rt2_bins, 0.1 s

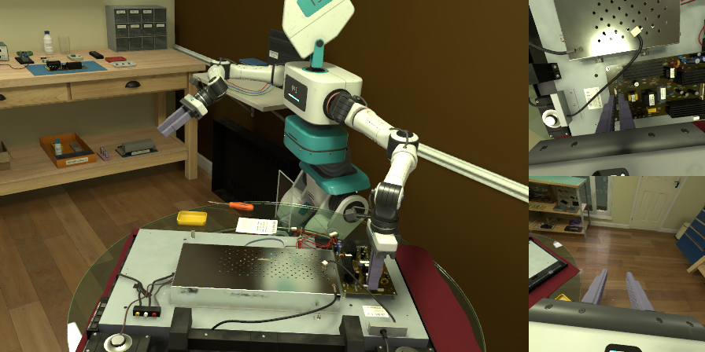R 638 -38 267, 81 12 -58, 14 -99 -1, 44. L 234 781 105, 0 0 -100, -34 -94 0, 9. Base. Camera 923 1664 888, -34 -84 -42, -94 35 6

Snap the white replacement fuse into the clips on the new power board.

0 128 128 128 128 128 128 168 129 128 133 126 126 128 236 128 128 128
